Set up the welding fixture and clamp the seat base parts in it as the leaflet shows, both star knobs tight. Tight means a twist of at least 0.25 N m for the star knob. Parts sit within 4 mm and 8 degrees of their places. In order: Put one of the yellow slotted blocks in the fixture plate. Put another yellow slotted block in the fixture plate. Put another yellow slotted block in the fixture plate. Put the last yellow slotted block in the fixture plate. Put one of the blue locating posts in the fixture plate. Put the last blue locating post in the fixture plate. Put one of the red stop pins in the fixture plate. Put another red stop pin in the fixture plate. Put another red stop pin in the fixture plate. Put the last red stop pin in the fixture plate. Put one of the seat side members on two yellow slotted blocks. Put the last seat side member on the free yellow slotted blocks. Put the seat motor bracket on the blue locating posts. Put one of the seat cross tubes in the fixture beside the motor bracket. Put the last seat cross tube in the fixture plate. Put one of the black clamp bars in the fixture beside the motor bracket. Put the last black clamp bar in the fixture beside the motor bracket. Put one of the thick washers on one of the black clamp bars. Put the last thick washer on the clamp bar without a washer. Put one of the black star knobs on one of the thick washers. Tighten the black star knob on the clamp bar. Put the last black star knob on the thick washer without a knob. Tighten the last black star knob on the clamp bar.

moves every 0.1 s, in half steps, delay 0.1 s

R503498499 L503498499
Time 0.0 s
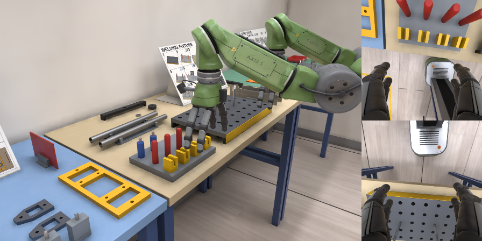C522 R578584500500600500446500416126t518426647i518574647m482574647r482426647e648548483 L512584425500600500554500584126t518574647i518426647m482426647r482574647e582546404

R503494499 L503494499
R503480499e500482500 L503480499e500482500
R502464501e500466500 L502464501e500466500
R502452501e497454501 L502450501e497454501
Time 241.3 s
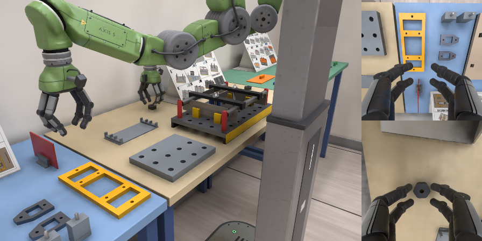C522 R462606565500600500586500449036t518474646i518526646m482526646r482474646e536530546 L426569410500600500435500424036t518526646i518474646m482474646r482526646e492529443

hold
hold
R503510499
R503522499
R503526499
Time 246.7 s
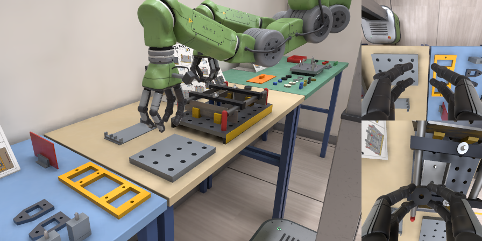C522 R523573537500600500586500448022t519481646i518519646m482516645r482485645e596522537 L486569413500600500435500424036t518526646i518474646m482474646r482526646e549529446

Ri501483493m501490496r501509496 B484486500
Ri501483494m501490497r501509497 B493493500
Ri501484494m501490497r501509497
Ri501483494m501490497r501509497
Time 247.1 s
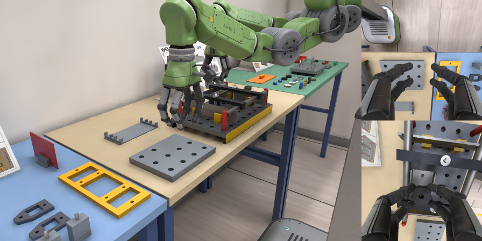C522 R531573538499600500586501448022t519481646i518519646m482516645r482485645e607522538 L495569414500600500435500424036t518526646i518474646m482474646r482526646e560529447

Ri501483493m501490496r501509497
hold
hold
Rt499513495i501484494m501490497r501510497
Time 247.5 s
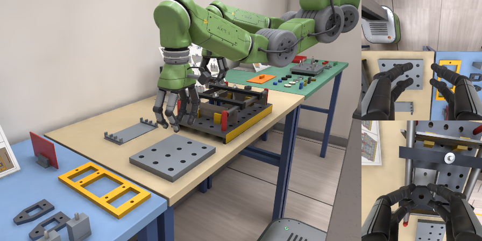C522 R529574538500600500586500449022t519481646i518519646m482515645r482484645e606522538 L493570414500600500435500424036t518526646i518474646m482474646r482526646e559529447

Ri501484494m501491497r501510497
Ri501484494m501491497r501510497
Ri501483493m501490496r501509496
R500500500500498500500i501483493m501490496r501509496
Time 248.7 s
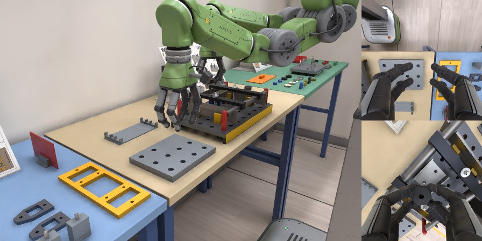C522 R525574532500600500599500516021t519481646i518519645m482515645r482485645e603518536 L493569414500600500435500424036t518526646i518474646m482474646r482526646e559529447

R497496481499436502500i501476489m501484493r501516493
R499498482499436502500i501476489m501484493r501515493
R502498481500438500500i501476489m501484493r502515493
R502496481500438500500i501476489m502484493r502515494
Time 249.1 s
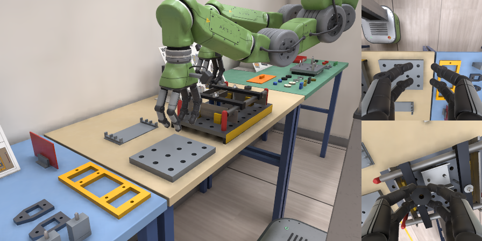C522 R524574528500600500580500561021t519481646i518519645m482515645r482486645e601515534 L493569414500600500435500424036t518526646i518474646m482474646r482526646e560529447

R502498481499436502500i501476489m502484493r502515494
R506498481499436502500i502476489m502484493r502515494
R509498480500438500500i502476489m502484493r502515494
R511498481500438500500i502476489m502484493r502515494
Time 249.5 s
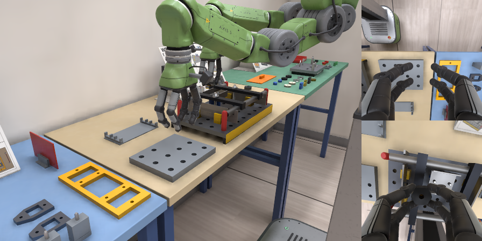C522 R524573523500600500542500591021t519481645i518519645m482515645r482486645e602513532 L493569414500600500435500424036t518526646i518474646m482474646r482526646e560529447

R511498481500436500500i502476489m502484494r502515494e503498493
R513498480500436500500i502476489m502484494r502515494e504508491
R516498479500438500500i502476489m502484494r502515494e508508493
R517500481498440499500i502476489m502484493r502515494e510502493
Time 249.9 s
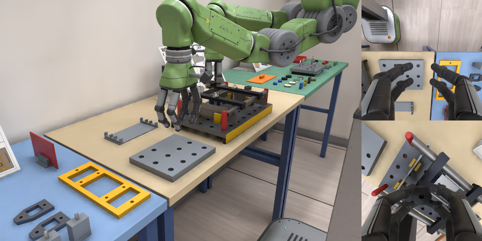C522 R527573519500600500495500600021t519481645i518519645m482515645r482486645e603513531 L493569414500600500435500424036t518526646i518474646m482474646r482526646e559530447

R515510487498454499500i502476489m502484493r502515494
R512524492500472500500i502476489m502484493r502515494
R506522496500488500500t499515494i502479491m502487495r502512496
R503512499500496500500t499512495i502483493m502492497r502507498
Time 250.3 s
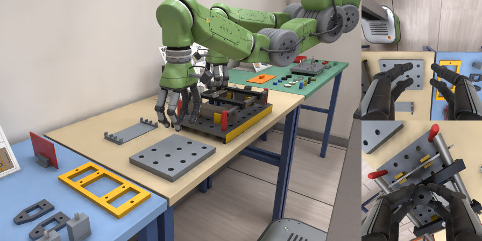C522 R529577516500600500465500594021t519481646i518519645m482515645r482486645e605515530 L493569414500600500435500424036t518526646i518474646m482474646r482526646e559529447

Ri502483493m502492497r502507497
Rt499513495i502483493m502492497r502508497
Ri502483493m502491497r502508497
Ri502483493m502491497r502508497
R504500502i502483493m502491497r502508497
R505504502499500502500i502483493m502491497r502508497
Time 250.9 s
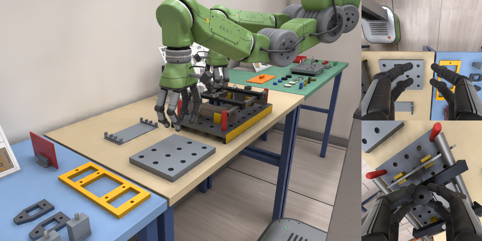C522 R529578516500600500465500593022t519481646i518519645m482515645r482485645e605515530 L493569414500600500435500424036t518526646i518474646m482474646r482526646e559529447

R507508503497500503500i502483493m502491497r502508497
R507512503i502483493m502491497r502508497
R504514500i502483493m502491497r502508497
R503510499i502483493m502491497r502508497
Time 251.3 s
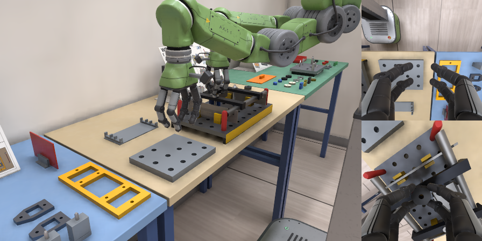C522 R529580517499600498464501593022t519481646i518519645m482515645r482485645e606517530 L493569414500600500435500424036t518526646i518474646m482474646r482526646e559529447

Rt499514495i502482493m502490497r502509497
Rt499516493i502479491m502487495r502512496
Rt499518493i502477490m502485494r502514495
R504506502501506498500t499518492i502476489m502484493r502515494
R504506502501540498500i502476489m502484493r502515494
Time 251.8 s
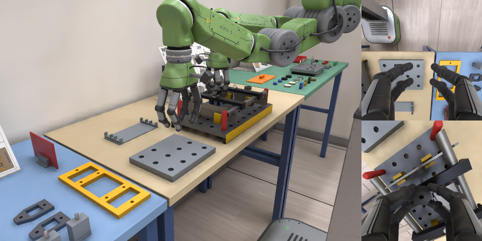C522 R529580516499600498465501593021t519481645i518519645m482515645r482485645e606517530 L494569414500600500435500424036t518526646i518474646m482474646r482526646e559529447

R502506501499582497500i502476489m502485494r502515494
R502506501498602499500i502476489m502485494r502515494
R502506501501606498500i502476489m502485494r502515494
R502506501501608498500i502476489m502485494r502515494
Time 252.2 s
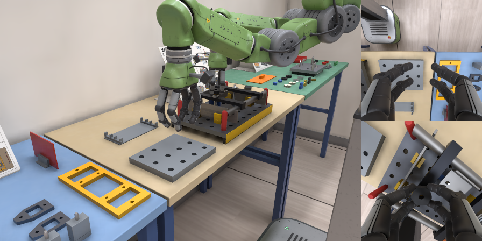C522 R530580516499600498515502599021t519481645i518518645m482515645r482486645e606520530 L494569414500600500435500424036t518526646i518474646m482474646r482526646e559529447

R501506503499608497500i502476489m502485494r502515494
R503506503499606497500i502476489m502485494r502515494
R503506503499608497500i502476489m502485494r502515494
R503506503499608497500i502476490m502485494r502515494
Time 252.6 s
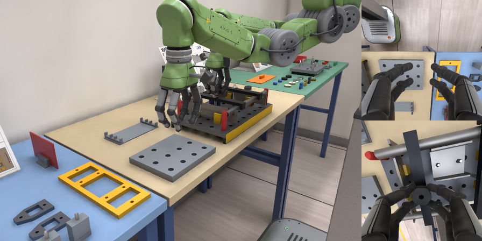C522 R529580516499600498581502558021t519481645i518518645m482515645r482486645e606523530 L494569414500600500435500424036t518526646i518474646m482474646r482526646e559529447

R504506506499608497500i502476490m502485494r502514494
R504506506499608497500i502476490m502485494r502514495
R505506504499608497500i502476490m502485494r502515494
R505506504499608497500i502476490m502484494r502515495
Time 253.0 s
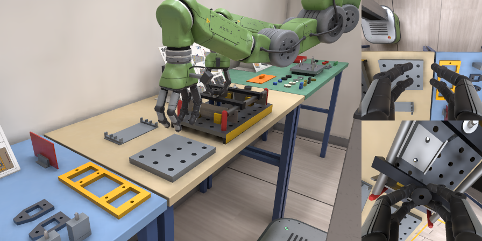C522 R529580516499600498598501481021t519482645i518518645m482515645r482486645e606527530 L493569414500600500435500424036t518526646i518474646m482474646r482526646e559529447

R506506505499606497500i502476490m502484494r502515494
R506506505499608497500i502476489m502484493r502514494e496506500
R506506505499608497500i502476489m502484493r502514494
R507506503499608497500i502476489m502484493r502514494
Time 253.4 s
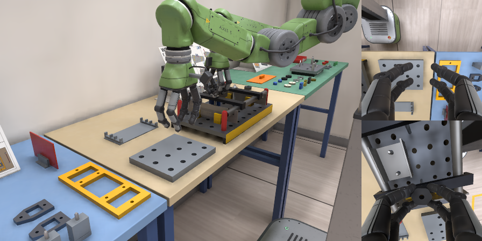C522 R529580516499600499563500422021t519482645i518519645m482515645r482486645e605530530 L493569414500600500435500424036t518526646i518474646m482474646r482526646e560529447

R507506503499608497500i502476489m502484493r502514494
R507506503497608497500i502476489m502484493r502514494
R508506501499608497500i502476490m502483493r502513495
R508506501499608497500i502475489m502483493r502513495
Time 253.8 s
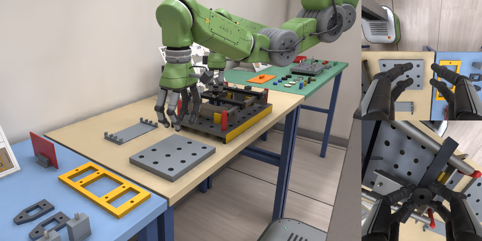C522 R529580516499600499487499401021t519482645i518519645m482515645r482486645e605532530 L493569414500600500435500424036t518526646i518474646m482474646r482526646e560529447

R508506501499608497500i502475489m502483493r502513495
R508506501499606497500i502475489m502483493r502513495
R506506501499606497500i502475489m502483493r502513495
R506506501499608497500i502475489m502483493r502513495
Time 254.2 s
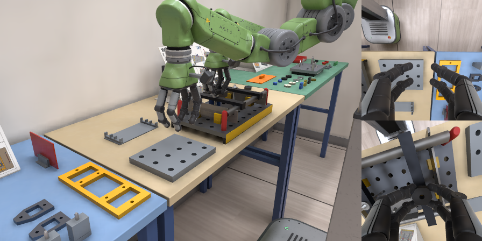C522 R529581517499600499414499449021t519482645i518519645m482515645r482487645e604535530 L493569414500600500435500424036t518526646i518474646m482474646r482526646e560529447

R507506499498608499500i502475489m502484493r502513495
R506506501498608499500i502475489m502484493r502513495
R504504500499604497500i502475489m502484493r502513495
R504504500499568497500i502475489m502484493r502513495
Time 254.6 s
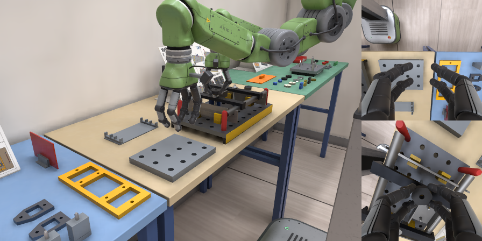C522 R529581517499600498404499527021t519482645i518519645m482515645r482487645e604538530 L493569414500600500435500424036t518526646i518474646m482474646r482526646e560529447

Ri502475489m502484494r503513495
Ri502475489m502484494r503513495
Ri502475489m503484494r503513495
Rt499514495i502480492m502487495r502510496
R504500500503502499500t500505499i501492498m501495499r501504499
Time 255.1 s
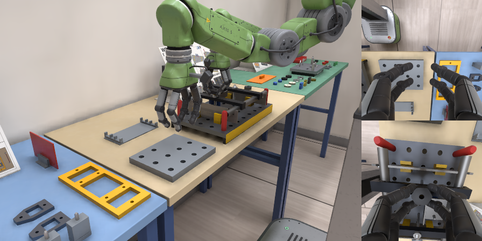C522 R529581517499600498416500554021t519482645i518519645m482515645r482486645e603538530 L493569414500600500435500424036t518526646i518474646m482474646r482526646e559529447

R504496500503496499500t500499500i500501500m500501500r500499500
R503496497503460499500m500501500
R503496499502422501500t500498500i500501500m500501500r500499500
R504496500500402500500t500498500i500501500m500502500r500498500
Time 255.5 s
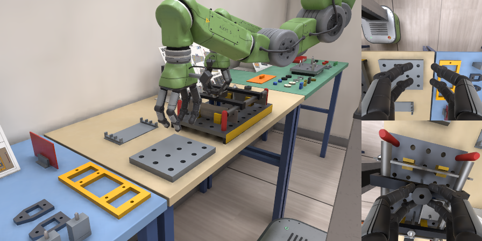C522 R529580517500600500407500536026t519480645i518521646m482516645r482485645e603537529 L493569414500600500435500424036t518526646i518474646m482474646r482526646e559529447

R503496497500398500500t500497500i500502500m500504500r500497500
R503498497500398500500i500501499
R503498499500398500500t500500499m500503499
R502498501500398500500t500501500i500499500
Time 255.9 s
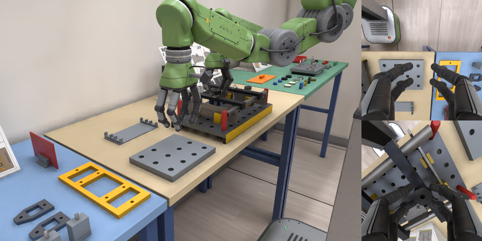C522 R529580516500600500408500461031t519477646i518524645m482520645r482482645e604536529 L493569414500600500435500424036t518526646i518474646m482474646r482526646e560529447

R504498500500398500500i500499500
R504498500500396500500
R503498499500398500500m500499500
R503500499500398500500
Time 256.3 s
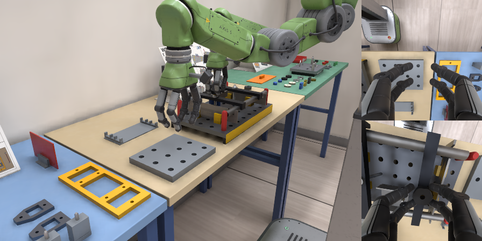C522 R529580516500600500463500407029t519478646i518523645m482521645r482481645e604533529 L493569414500600500435500424036t518526646i518474646m482474646r482526646e560529447

R504500502500398500500
R504498500500398500500m500498501
R504498500500398500500m500498500
R504498500500398500500r500502499
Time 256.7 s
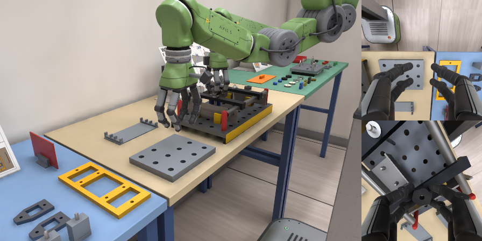C522 R529580516500600500538500408029t519478646i518523645m482520645r482480645e605531530 L493569414500600500435500424036t518526646i518474646m482474646r482526646e560529447

R504498502500398500500
R504500502500398500500
R504498502499398502500r500503499
R504498500499398502500
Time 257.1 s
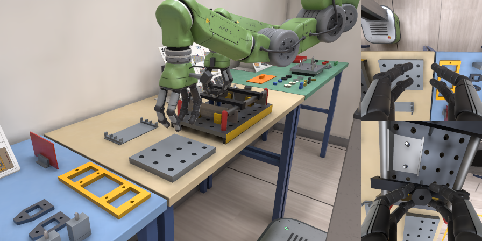C522 R529580516500600500592500461029t519478646i518523645m482520645r482480645e605528530 L493569414500600500435500424036t518526646i518474646m482474646r482526646e560529447

R504498502500398500500
R504498502500396500500
R504500502500398500500
R504498500502398501500r500504499
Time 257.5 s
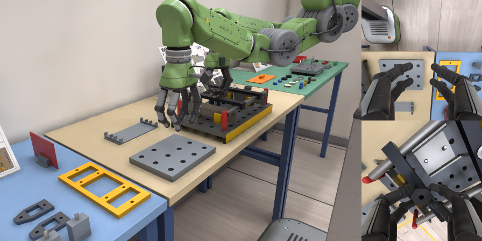C522 R529580516500600500593500538029t519478646i518523645m482519645r482480645e605525530 L493569414500600500435500424036t518526646i518474646m482474646r482526646e560529447

R504498500499398502500
R504498502499398502500
R503498503500398500500
R504498502500398500500r500503499
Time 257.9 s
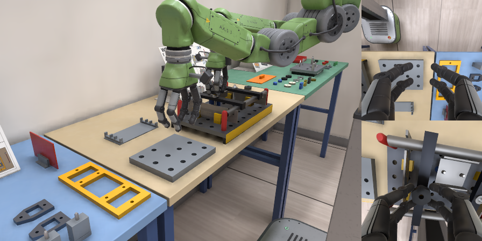C522 R529580516500600500540500592029t519478646i518523645m482519645r482482645e606523530 L493569414500600500435500424036t518526646i518474646m482474646r482526646e560529447

R502498501500398500500
R504500500500396500500
R504500502500402500500
R504498502500438500500e498480499 Le498502499
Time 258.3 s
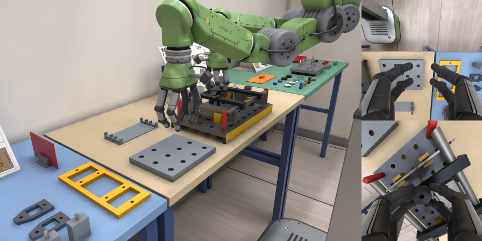C522 R530580516500600500464500593029t519478646i518523645m482519645r482482645e606519530 L493569414500600500435500424036t518526646i518474646m482474646r482526646e560529447

R502498501499476502500r500499500
hold
Rr500498501
hold
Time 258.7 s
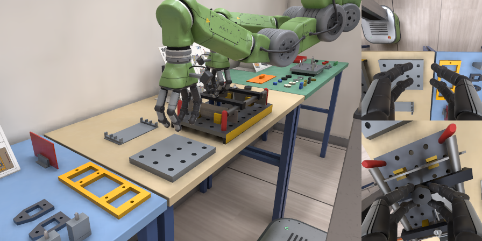C522 R529580516500600500447500585029t519478646i518523645m482519645r482482645e606517530 L493569414500600500435500424036t518526646i518474646m482474646r482526646e559530447

hold
Rt499503501i500498501m500499502r500501502
Rt499508501i500492501m500493502r500507501
Rt500510501i500490501m500492501r500508501
Rt500499500i500490500m500495500r500505500
Rt500508496i500490496m500489495r500511495
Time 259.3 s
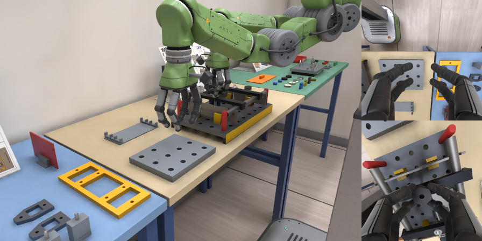C522 R529580516500600500447500585021t519482648i518519647m482517648r482484647e606517530 L493569414500600500435500424036t518526646i518474646m482474646r482526646e559530447

Rt500517492i500477489m500476488r500523488
Rt500523490i500472485m500471484r500530484
Rt500518492i500478489m500477488r500523488
R504496500500520500500t499519491i500475488m500474487r500526487
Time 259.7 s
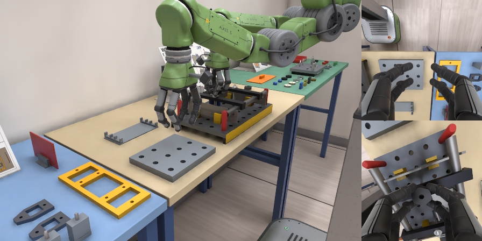C522 R529580516500600500447500585018t519483646i518517646m482514646r482486646e606517530 L493569414500600500435500424036t518526646i518474646m482474646r482526646e559530447

R504496500500562500500t499521490i500472486m500471485r500529485
R502498501500592500500t499519491i500474487m500474487r500525487
R502496501500600500500t499521490i500471485m500471485r500528485
R504496502500602500500t499523488i500469483m500468482r500531482
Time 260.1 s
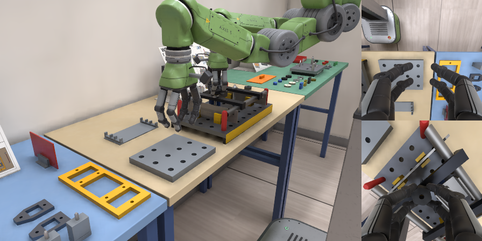C522 R529580516500600500493500600017t519484646i518517646m482514646r482486646e606519530 L493569414500600500435500424036t518526646i518474646m482474646r482526646e560530447

R504496502500604500500
R504496502500602500500
R503496503502602501500
R503496503502602501500
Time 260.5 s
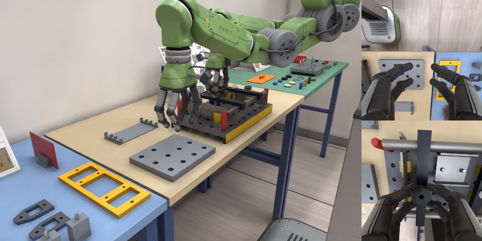C522 R529580516500600500565500576017t519484646i518517646m482514646r482486646e606523530 L493569414500600500435500424036t518526646i518474646m482474646r482526646e560530447

R503496503500604500500
R503496503500602500500
R505496504500602500500
R505496504500602500500
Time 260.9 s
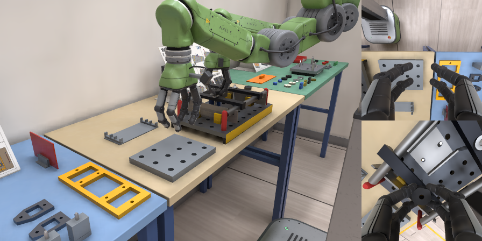C522 R529580516500600500600500508017t519484646i518517646m482514646r482486646e605526530 L493569414500600500435500424036t518526646i518474646m482474646r482526646e560530447

R505496504500602500500
R505496504500602500500
R506496505500604500500
R506496505500604500500
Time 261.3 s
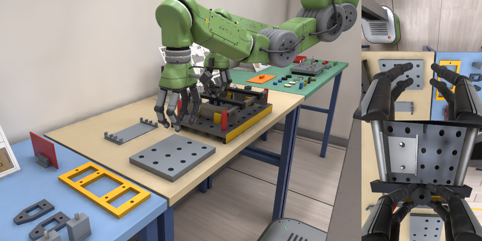C522 R529581516500600500576500435017t519484646i518517645m482514646r482486646e605529530 L493570414500600500435500424036t518526646i518474646m482474646r482526646e560530447

R507496503501602498500
R507496503500602500500
R507496503500602500500
R507496503500602500500
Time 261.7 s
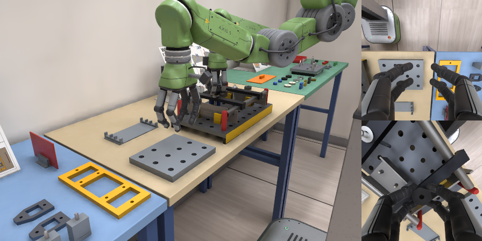C522 R529581516500600500509500400017t519484645i518517646m482514646r482487645e605532530 L493570414500600500435500424036t518526646i518474646m482474646r482526646e560530447

R508496501500602500500
R508496501500602500500
R508496501500602500500
R508496501500602500500
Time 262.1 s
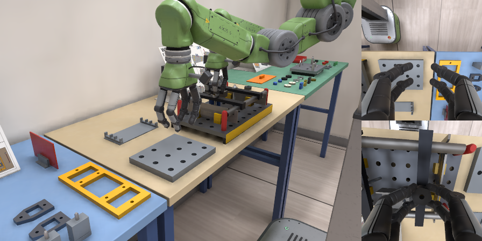C522 R529581516500600500436500423017t519484645i518517646m482514646r482487645e604535529 L493569414500600500435500424036t518526646i518474646m482474646r482526646e560530447

R506496501500602500500t498522490i501468483m501468482r501530483
R506496501500602500500
R507496499500604500500i501468483m501468482r501530483
R506496501500604500500t499522489i501468483m501468482r501530483
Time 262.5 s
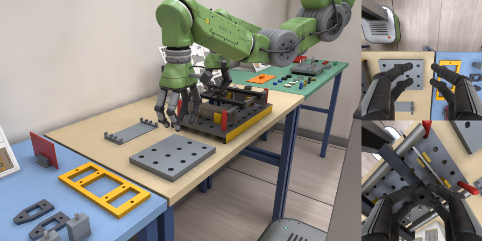C522 R529581517500600501400500490017t519484646i518517646m482514646r482487645e603537529 L493569414500600500435500424036t518526646i518474646m482474646r482526646e560530447

R504496500500602500500i501468483m501468482r501530483
R504496500499582502500i501468483m501468482r501530483
R504496500499542502500i501469483m501469482r501530483
Ri501468483m501469482r501530483
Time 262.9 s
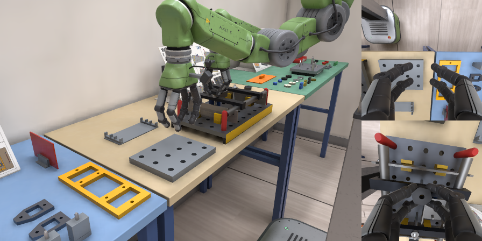C522 R529581516500600500415500553017t519484646i518517646m482514646r482487645e603539529 L493569414500600500435500424036t518526646i518474646m482474646r482526646e560530447

Ri502468483m501469482r501530483
Rt498520490i502471485m502471484r502528485
Rt498515494i502478490m502478490r502521490
Ri502478490m502478490r502521490
R504494500i502478490m502478490r502521490
Rt499517493i502476489m502476488r502523489
R504494500t499519491i502472486m502472485r502526486
Ri502473487m502473486r502525487
